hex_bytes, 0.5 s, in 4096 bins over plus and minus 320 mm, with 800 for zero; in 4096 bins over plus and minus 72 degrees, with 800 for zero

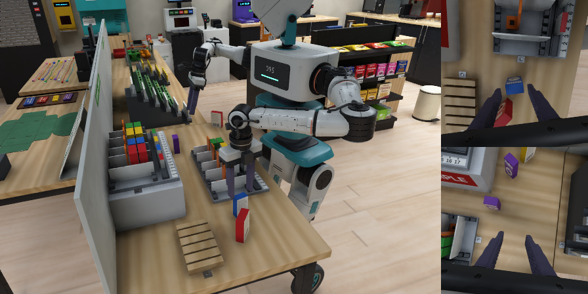R -157 543 1348, -24 97 -8, -31 0 95, 50. L 48 601 792, 0 100 0, 86 0 51, 60. Base. Camera 706, -1 49 87, 100 3 0

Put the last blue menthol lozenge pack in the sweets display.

8008008008008008009C77FE8048D07FC7FF800AE8800800800
